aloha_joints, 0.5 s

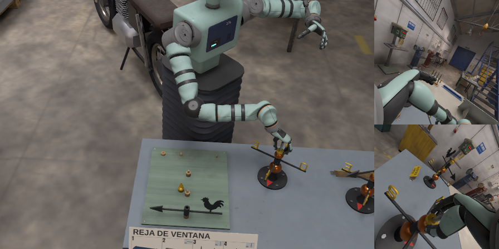R joints 47 29 -42 82 53 -76 51, 577 -110 939, 3 -1 -100, 95 31 2, 25, tips 13 19 105, 20 56 105, 5 57 105. L joints 50 72 -21 128 82 -49 119, 452 119 1322, 13 -94 -31, -99 -13 -3, 81, tips 13 10 103, 18 -89 104, 3 -89 105. Torso joints 345. Base. Camera 1112 -1195 2124, -52 51 -68, 67 74 4
[0.865, 1.257, -0.360, 2.235, 1.426, -0.856, 2.079, 1.00, 0.013, 0.010, 0.103, 0.018, -0.089, 0.104, 0.003, -0.089, 0.105, 0.816, 0.506, -0.726, 1.440, 0.918, -1.319, 0.883, 0.31, 0.013, 0.019, 0.105, 0.020, 0.056, 0.105, 0.005, 0.057, 0.105, 0.345, 0.000, 0.000, 0.000]

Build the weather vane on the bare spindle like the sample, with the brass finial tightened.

[0.865, 1.256, -0.360, 2.235, 1.426, -0.856, 2.078, 1.00, 0.013, 0.010, 0.103, 0.018, -0.089, 0.104, 0.003, -0.089, 0.105, 0.816, 0.506, -0.727, 1.439, 0.918, -1.319, 0.883, 0.43, 0.013, 0.016, 0.105, 0.021, 0.062, 0.106, 0.005, 0.063, 0.105, 0.345, 0.000, 0.000, 0.000]
